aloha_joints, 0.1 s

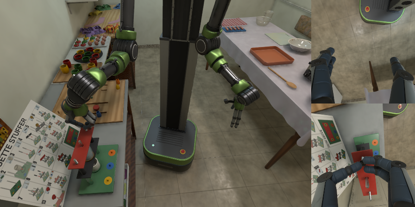R joints 0 18 87 -39 -92 -109, 589 -294 236, 0 0 -100, -23 97 0, 2, tips 0 -11 129, 12 8 131, -12 8 131. L joints 47 -18 90 -28 -100 -45, 171 390 24, 0 0 -100, -100 0 0, 126, tips 0 75 145, 12 -74 147, -12 -74 147. Torso joints 816. Base. Camera 941 119 809, -69 -19 -70, -25 97 -2
[0.818, -0.316, 1.571, -0.493, -1.753, -0.781, 1.00, 0.000, 0.075, 0.145, 0.012, -0.074, 0.147, -0.012, -0.074, 0.147, 0.008, 0.310, 1.511, -0.675, -1.614, -1.909, 0.02, 0.000, -0.011, 0.129, 0.012, 0.008, 0.131, -0.012, 0.008, 0.131, 0.816, 0.000, 0.000, 0.000]

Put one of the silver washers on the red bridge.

[0.818, -0.316, 1.571, -0.493, -1.753, -0.781, 1.00, 0.000, 0.075, 0.145, 0.012, -0.074, 0.147, -0.012, -0.074, 0.147, 0.007, 0.309, 1.505, -0.675, -1.609, -1.903, 0.00, 0.000, -0.010, 0.129, 0.012, 0.007, 0.131, -0.012, 0.007, 0.131, 0.816, 0.000, 0.000, 0.000]
